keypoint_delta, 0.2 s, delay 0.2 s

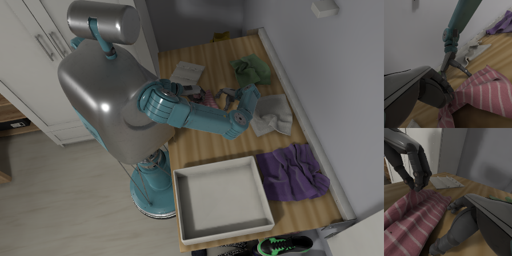R 38 1117 863, -48 87 -12, -32 -4 95, 91, tips 15 -6 124, 21 100 126, 4 100 125. L -70 1060 848, 31 95 6, -90 31 -32, 0, tips 15 -44 122, 20 -58 124, 4 -55 124. Base. Camera 1915, -9 84 54, 99 11 0

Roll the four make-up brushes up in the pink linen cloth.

R500501500499499504502501496t500501500i500500500m499500500 L504492501510498502509496502t503481491i500514495m500505498 B500500500
